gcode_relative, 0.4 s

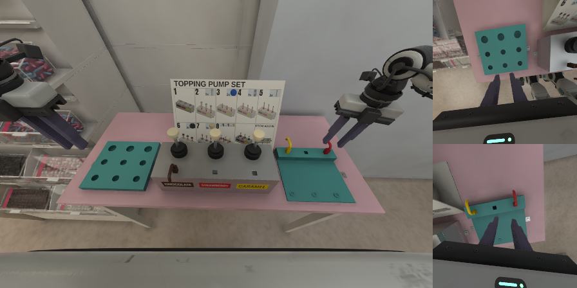R 466 -415 116, -3 1 -100, -36 -93 1, 36. L 385 384 207, 0 0 -100, -3 -100 0, 28. Base. Head 0 52. Camera 145 0 514, 61 0 -79, 0 -100 0

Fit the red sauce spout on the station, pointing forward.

T1 G91 G1 X21.4 Y-38.8 Z-25.3 A0.6 B0.1 C17.0 S35.9
